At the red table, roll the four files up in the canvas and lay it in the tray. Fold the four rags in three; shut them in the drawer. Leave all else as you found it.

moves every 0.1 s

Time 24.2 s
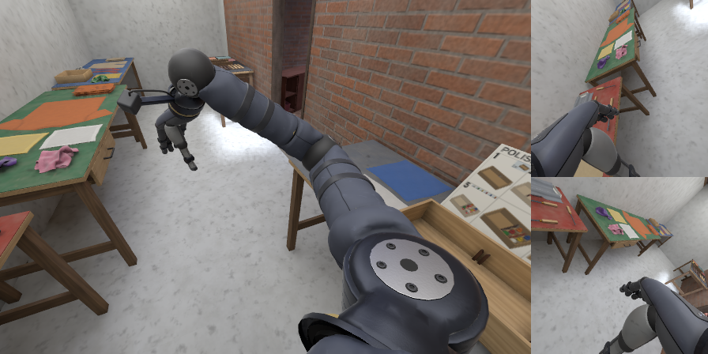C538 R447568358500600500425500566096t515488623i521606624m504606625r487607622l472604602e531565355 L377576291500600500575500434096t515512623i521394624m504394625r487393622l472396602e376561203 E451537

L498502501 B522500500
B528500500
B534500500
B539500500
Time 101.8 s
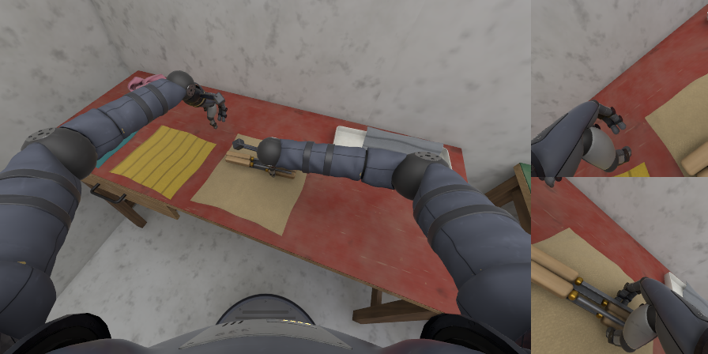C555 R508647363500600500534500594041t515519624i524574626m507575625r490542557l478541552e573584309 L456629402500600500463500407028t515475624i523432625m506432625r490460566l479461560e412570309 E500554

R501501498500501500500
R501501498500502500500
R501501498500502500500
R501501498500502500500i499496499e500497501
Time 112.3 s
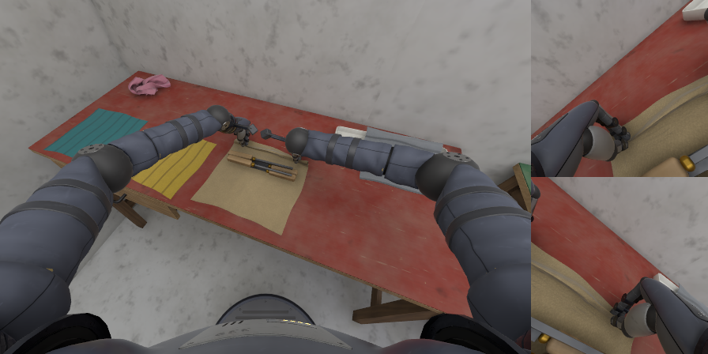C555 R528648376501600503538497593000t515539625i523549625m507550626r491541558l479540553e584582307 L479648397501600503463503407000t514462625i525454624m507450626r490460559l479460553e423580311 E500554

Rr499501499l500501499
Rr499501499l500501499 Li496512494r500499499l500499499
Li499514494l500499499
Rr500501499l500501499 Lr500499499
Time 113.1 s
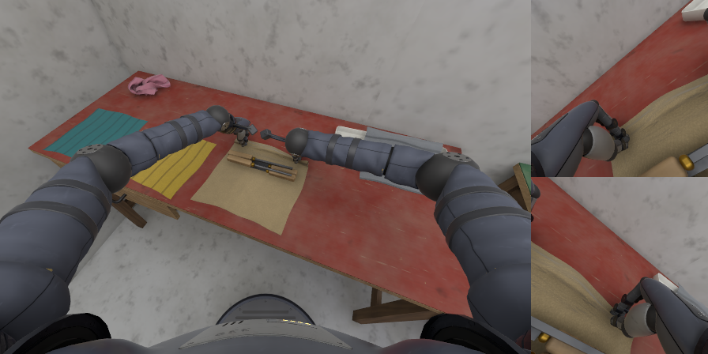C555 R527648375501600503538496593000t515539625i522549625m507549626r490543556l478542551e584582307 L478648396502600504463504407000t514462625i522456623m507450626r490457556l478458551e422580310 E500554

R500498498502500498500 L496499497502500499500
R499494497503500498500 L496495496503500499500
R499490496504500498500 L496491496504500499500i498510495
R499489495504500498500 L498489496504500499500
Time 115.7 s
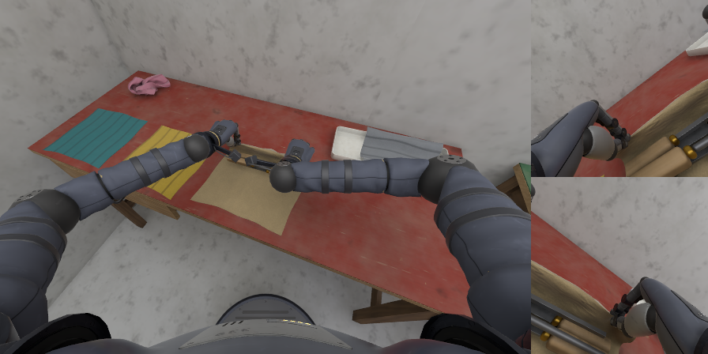C555 R523635364517589542534455583000t515538625i522548625m507549626r490543556l478542551e584583306 L473636384517590541466544417000t515460624i524457623m507449627r490457556l478458551e398591292 E500554

R496501488509500496500 L496501489510500496500
R496502489509500496500 L495502489510500496500
R496503489509500496500 L495503489509500496500e496520478
R496504489510500496500 L496504489509500496500e499522476
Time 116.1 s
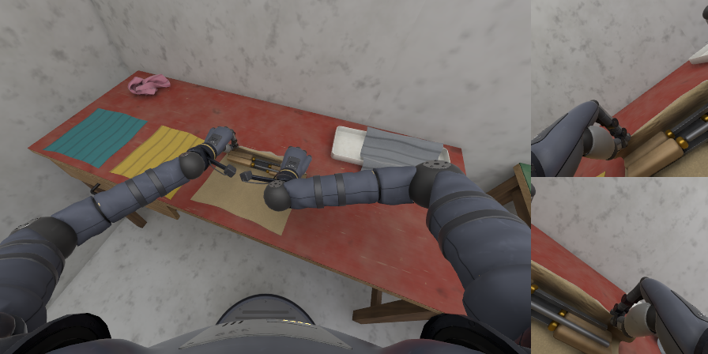C555 R522635360522582554531442576000t515538625i522548625m507549626r490543556l478542551e581586305 L472635380522582553469558424000t515459624i524456623m507449627r490457556l478458551e395600282 E500554

R496505489510500496500 L496505490510500496500e503525474
R497506490509500496500 L497506491509500496500
R497506491507500497500 L497506491508500497500
R498505493506500498500e492503500 L497505493506500498500
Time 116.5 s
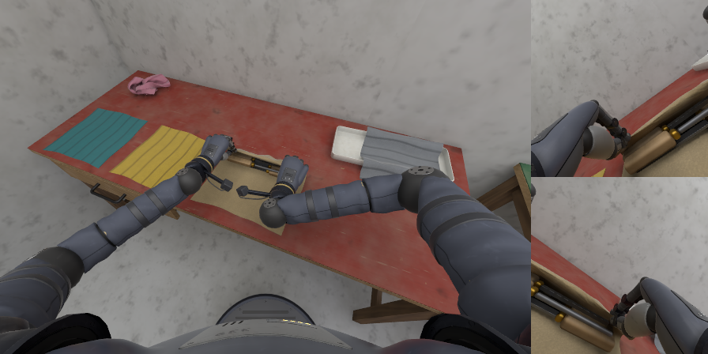C555 R520637356525573563528432568000t515538625i522548625m507549626r490543556l478542551e577590305 L470637376526573563473568432000t515458624i524456624m507449627r490457556l478458551e397610271 E500554

R498504495504500498500 L498504495505500499500
hold
hold
hold
L500501500
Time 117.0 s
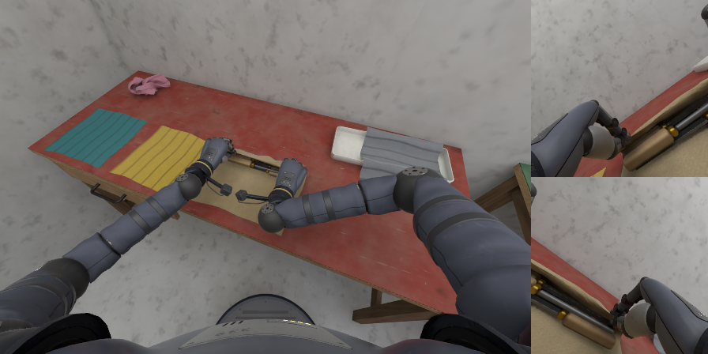C555 R520638355526571565526430566000t515538625i522548625m507549626r490543556l478542551e575591305 L470638375527571565473571435000t515458624i525456624m507449628r490457556l478458551e399614266 E500554

hold
hold
hold
hold
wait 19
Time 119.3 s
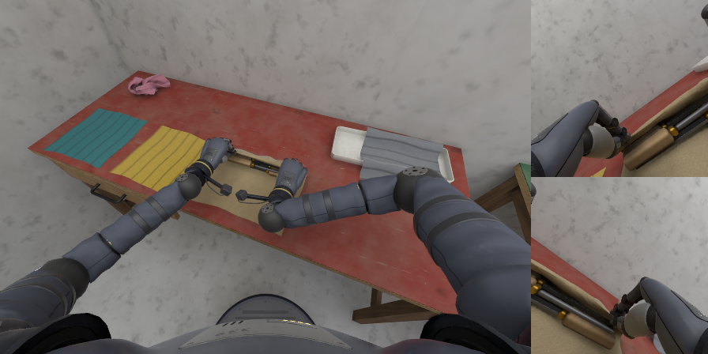C555 R520638355526571565526430566000t515538625i522548625m507549626r490543556l478542551e575591305 L470638375527571565473571435000t515455623i525455624m507452626r490457556l478458551e399614266 E500554

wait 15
R500501497 L499501498
R499501495501500500500 L498501496
R498502494 L498502494500499499500
R498502494 L498502494
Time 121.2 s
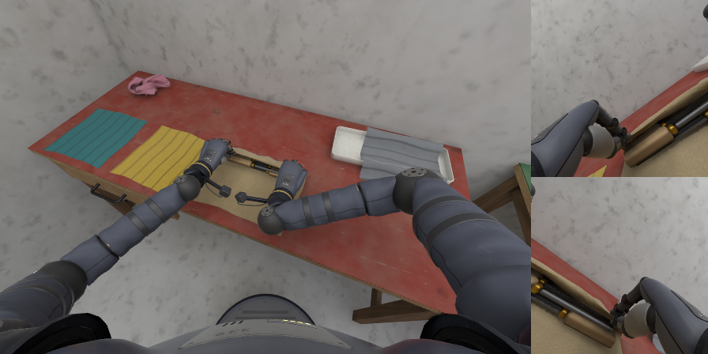C555 R519638354526571566526429566000t515538625i522548625m507549626r490543556l478542551e574592304 L469638374527571566474571434000t515455623i525455624m507452626r490457556l478458551e399614265 E500554

R498502494 L498502495
R498502495 L498502495
R498502495 L499502495
R498501495 L499502495t500503501i499494501m500498499r500501502l501501502
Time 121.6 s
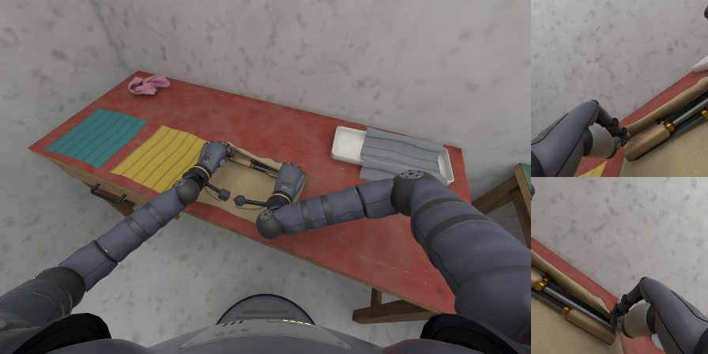C555 R519639351526571566526429566000t515538625i522548625m507549626r490543556l478542551e574593304 L468639372527571566474571434000t515455623i525455624m507452626r490457556l478458551e399615262 E500554

L499501497r500502505l501502504
Lt500503501r500502507l501502506
Lt502491497i498504499m499505497r500500501l500500501
Lt501497499i499502500m499502499r500499497l500499498
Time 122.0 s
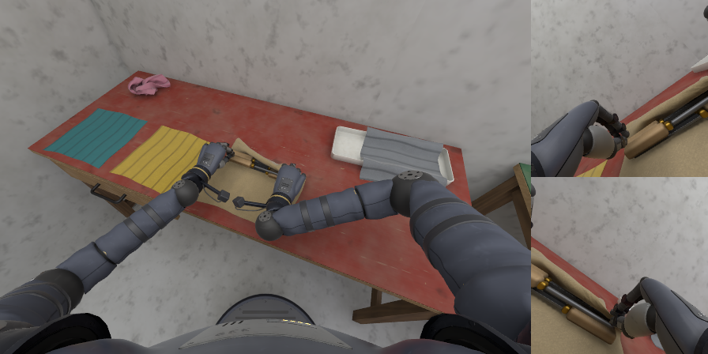C555 R518639351526571566526429566000t515538625i522548625m507549626r490543556l478542551e573593304 L468639371527571566474571434000t515456624i524449625m506449626r490459561l479460556e398615262 E500554

Lt501498499r500499497
Lt501499499r500500499l501500500
Li500502499r500501502
Lt501498499
Lt501498499
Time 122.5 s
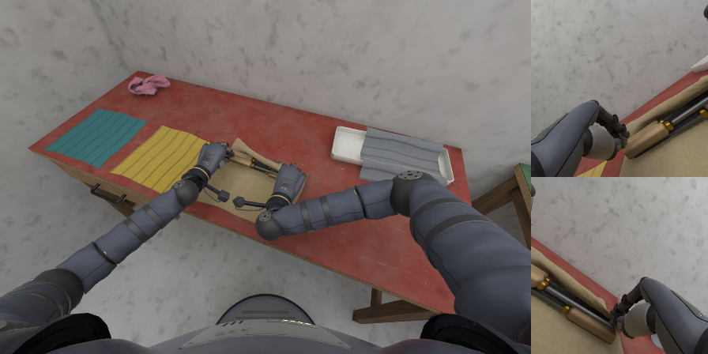C555 R518639351526571566526429566000t515538625i522548625m507549626r490543556l478542551e573593304 L468639371527571566474571434000t515457623i524450625m506449626r490459560l479460554e398615262 E500554

R501500501499500501500 L499499500499501501500t501504500i500496501m500496500r500500502l500500502
R502499504497500501500 L498496500498501501500t500515501i501486502m500485501r500501504
R504498508495500502500 L498492501496502502500t500521501i500479501m500484501r500501505
R505497511493500503500 L497490502494504503500t500518501i501483500m500483500r500501504l500500502
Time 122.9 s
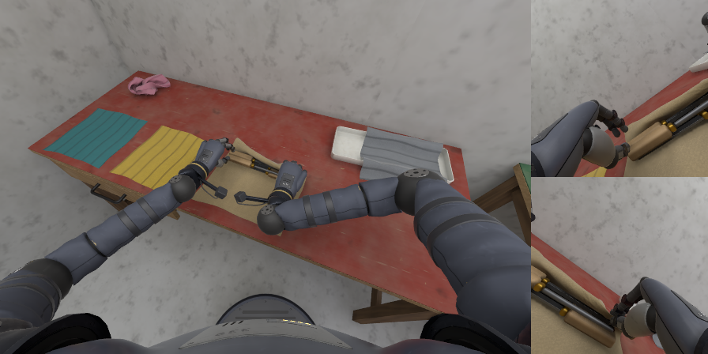C555 R519638353525575561528434569000t515538625i522548625m507549626r490543556l478542551e575592304 L467636371526574562471567432023t515472624i525434627m506435627r490460564l478460556e394610265 E500554

R506495515491500504500 L494487503493505504500i499490499
R507495517489500504500 L493485503491506504500l500500502
R508497518488500505500e513485504 L493484504490507505500t500501500m501499499
R507498518488500505500 L492485506490509506500
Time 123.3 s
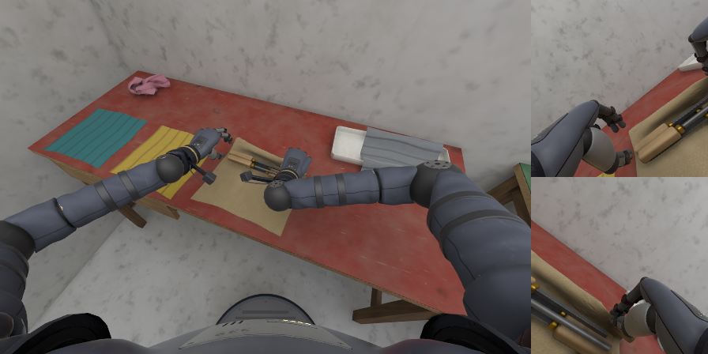C555 R522636360519586548532448579000t515539625i522548625m507549626r490543556l478542551e581586305 L464630372526583549459555427036t515479624i524428626m506428625r490460566l478460558e384592277 E500554

R507500516488500505500 L492486507490510506500l500501501
R506502514489500505500 L493486508491510506500
R505504512491500504500 L495488507491510506500
R505504511491500504500 L495489506492509505500l501501501
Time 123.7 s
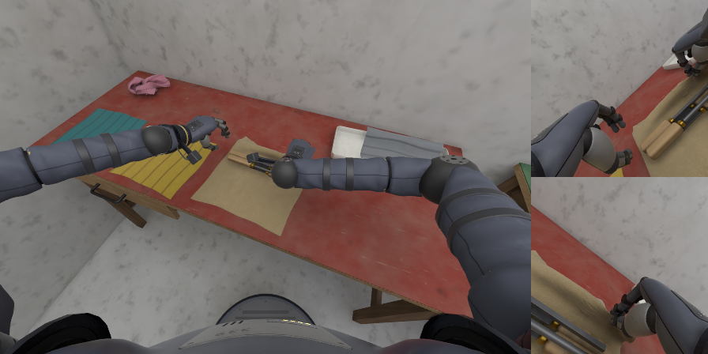C555 R524637365513593533535464586000t515539625i522548625m507549626r490543556l478542551e584583306 L462624375525591534444542428036t515479624i524428626m507428625r490460566l478461559e382567288 E500554

R504505510492500504500 L497491505493509504500
R504505509493500503500 L498493505493508504500
R504505508493499503500 L496492507494507505500
R504505508493500503500 L495491507496507505500e533449518
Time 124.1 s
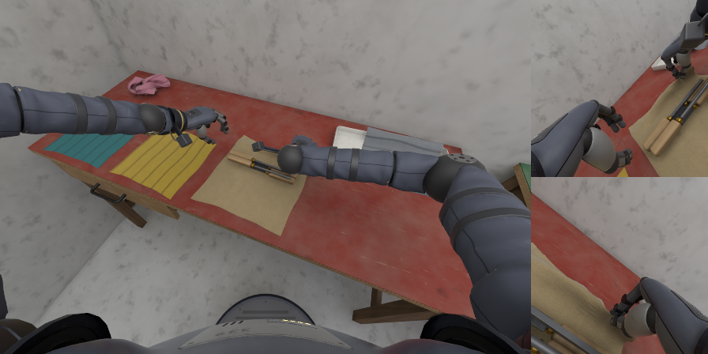C555 R526639369509597523536476590000t515539625i522548625m507549626r490543556l478542551e586582305 L460620377522595523433532433036t515479624i524428626m507428625r490460566l479461560e392539299 E500554

R503506506494500502500 L495493505496507505500e523470510
R501506505495500502500 L497497503495507505500e516485507
R501507506494500503500 L498496504495508506500e515490507
R503510507492500503500 L499495505495509507500e515492507
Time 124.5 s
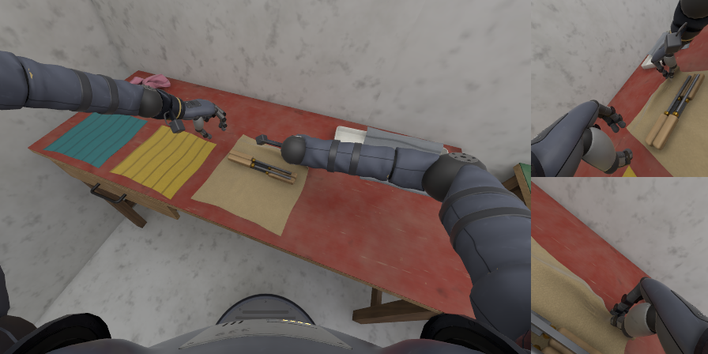C555 R527642371505599513537486592000t515539625i522548625m507549626r490543556l478542551e586581306 L459618379517598514423522440036t515479624i524428626m507428625r490460566l479461560e400530303 E500554

R504511508492500503500 L500494505495510507500e515494507
R503510507494500503500 L500495504495511506500e515497508
R502508505495500502500 L499496502495510505500e514498507
R501507503497500501500 L499498501497508505500e510500505
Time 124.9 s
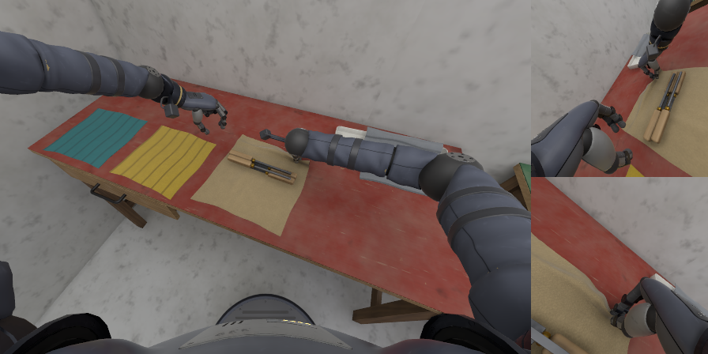C555 R528646374502600504538496593000t515539625i522548625m507549626r490543556l478542551e585582306 L458616380509599505413510451036t515479624i524428626m507428625r490460566l479461560e406528306 E500554

R501506502499500501500 L501498500498506504500
R501504501 L501499500499505502500
R501502501499500500500 L501500500499503501500e500503501
hold
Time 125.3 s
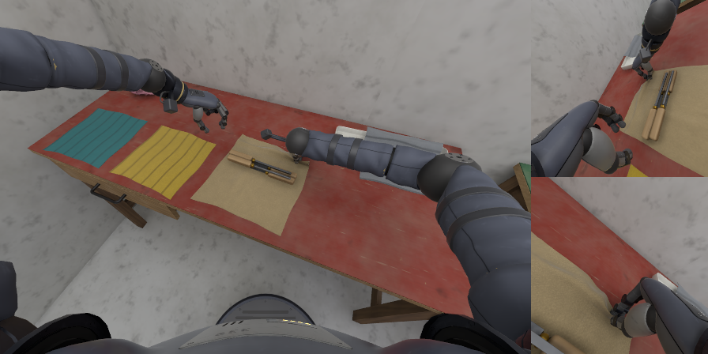C555 R528647374501600502538497593000t515539625i522548625m507549626r490543556l478542551e584582306 L458615380506600503410507456036t515479624i524428626m507428625r490460566l479461560e408529307 E500554

hold
hold
hold
hold
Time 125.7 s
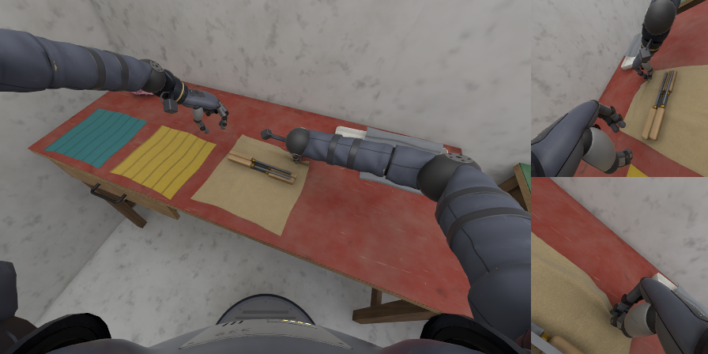C555 R528647374501600503538497593000t515539625i522548625m507549626r490543556l478542551e584582306 L458615380506600503410507456036t515479624i524428626m507428625r490460566l479461560e408530307 E500554

Rt504531486i497485493
R500501501t502520491i499494497m499495495r500499502l500499501
R501501502t501498498i502512502m500511499r500499503l501499503
R501501503t500483500i501521501m500523501r500498508l501498507
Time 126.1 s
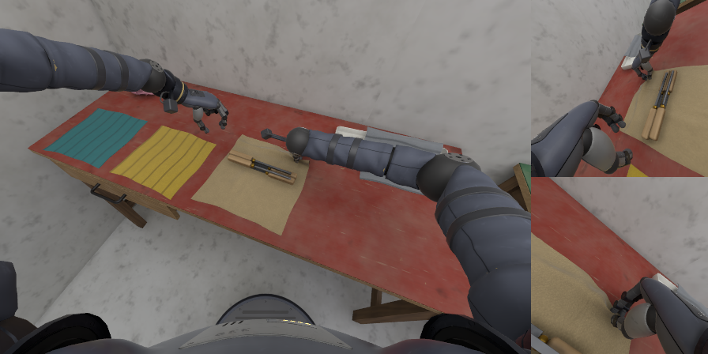C555 R528647375501600502538497593000t515540623i523555626m507555625r490542558l478541553e584582306 L458615380506600503410507456036t515479624i524428626m507428625r490460566l479461560e408530307 E500554

R502501504t500479500i500521500m499522500r500498507l500499505
R501501503i500516499m499515500l500499502
R501500503t500493500i500507499m500505499r500499503l500500502
R501500503
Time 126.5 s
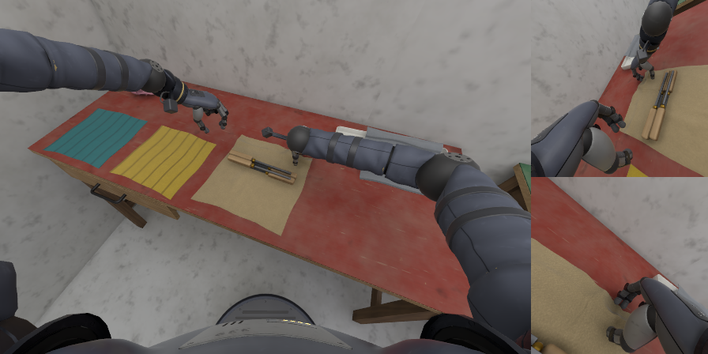C555 R529647377501600503538497593039t515520624i523573625m506574625r490540565l478540557e584582306 L458615380506600503410507456036t515479624i524428626m507428625r490460566l479461560e408530307 E500554

R501501503
R501501503l500500501
R501501503
R501501503
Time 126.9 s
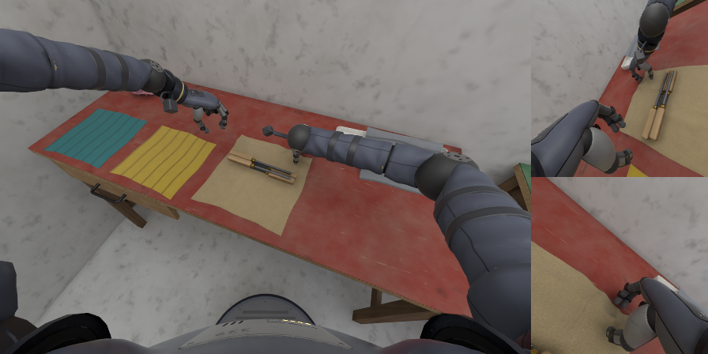C555 R529647378501600502538497593039t515520624i523574625m507574625r490540566l478540559e583582306 L458615380506600503410507456036t515479624i524428626m507428625r490460566l479461560e408530307 E500554

R501501502
R501501501l501499501
hold
hold
R500497500
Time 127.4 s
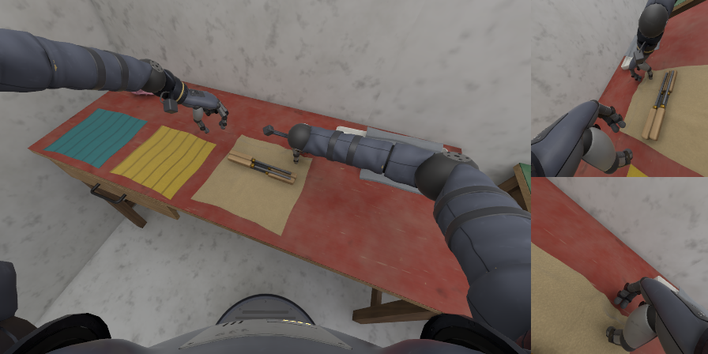C555 R529647378501600503538497593039t515520624i523574625m507574625r490540566l479539560e583582306 L458615380506600503410507456036t515479624i524428626m507428625r490460566l479461560e408530307 E500554

R501493499
R501488499
R501484498500498500500
R501480495500495500500
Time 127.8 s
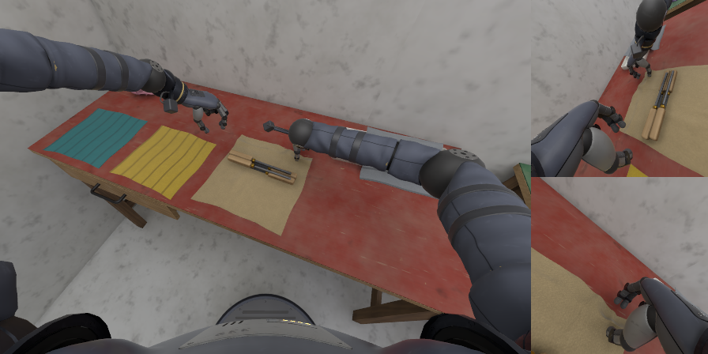C555 R530642378501600503537497593039t515520624i523574625m507574625r490540566l479539560e585580307 L458615380506600503410507456036t515479624i524428626m507428625r490460566l479461560e408530307 E500554

R500479491500492500500
R499481487499488500500
R499482485499486500500
R499482484499485500500e520486494
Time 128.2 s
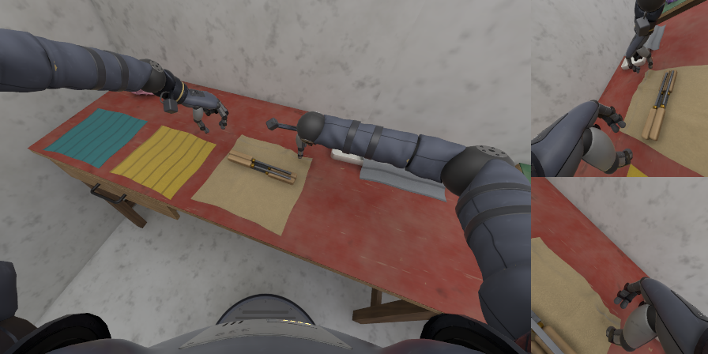C555 R529633373501600502521498598039t515520624i523574625m507574625r490540566l479539560e593576305 L458615380506600503410507456036t515479624i524428626m507428625r490460566l479461560e408530307 E500554

R499483483499484500500e519485494
R499483483499484500500
R499484484499484500500
R499485486499486501500
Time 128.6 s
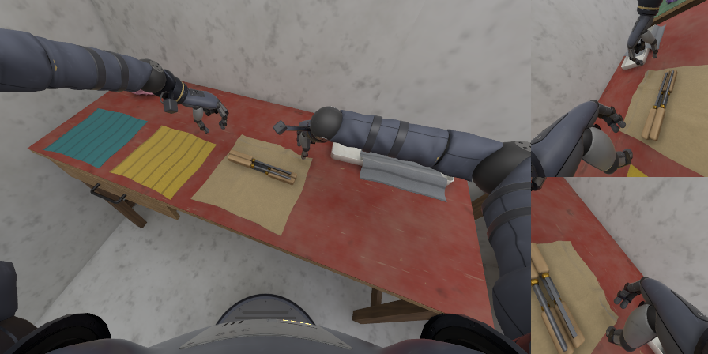C555 R529625366501600501497499600039t515520624i523574625m507574625r490540566l479539560e601570301 L458615380506600503410507456036t515479624i524428626m507428625r490460566l479461560e408530307 E500554

R499487488499488501500
R499490490499490500500
R500492492500492500500
R500494494500494500500
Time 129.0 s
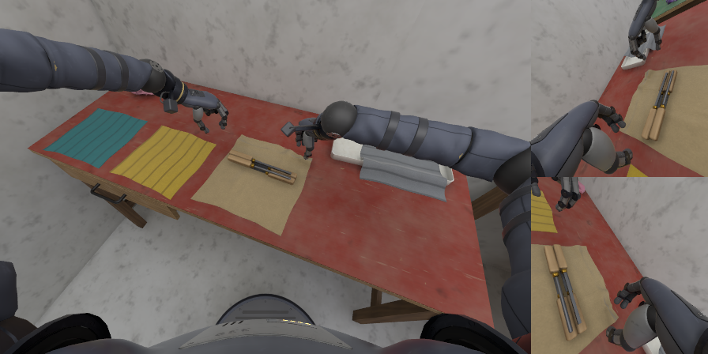C555 R529620361500600501481499598039t515520624i523574625m507574625r490540566l479539560e606567299 L458615380506600503410507456036t515479624i524428626m507428625r490460566l479461560e408530307 E500554

R500497496499496500500
R499499498
hold
hold
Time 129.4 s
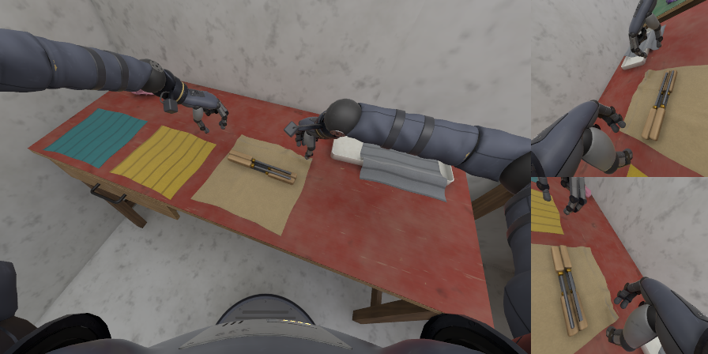C555 R528619360500600500477500597039t515520624i523574625m507574625r490540566l479539560e606566298 L458615380506600503410507456036t515479624i524428626m507428625r490460566l479461560e408530307 E500554

hold
B500500501
B501500507
B503500518
B506500532
